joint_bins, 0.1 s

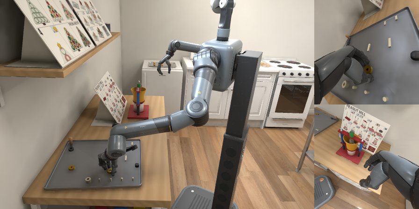R joints 24 72 -20 116 88 -73 13, 514 -255 273, -32 13 -94, 83 51 -21, 40, tips 17 18 124, 26 75 125, 6 75 124, -15 75 121. L joints -23 54 16 78 94 -54 -64, 342 616 21, 1 0 -100, -93 37 -1, 40, tips 16 -18 124, 26 -75 125, 6 -75 125, -13 -40 67. Torso joints 841. Base. Camera -257 1271 739, 44 -81 -40, -87 -49 3

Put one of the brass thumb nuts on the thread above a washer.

128 128 128 128 128 128 128 106 128 128 128 128 128 128 128 128 128 128 128 128 128 128 128 128 128 128 128 84 128 126 128 127 130 128 128 130 128 128 128 128 128 128 128 128
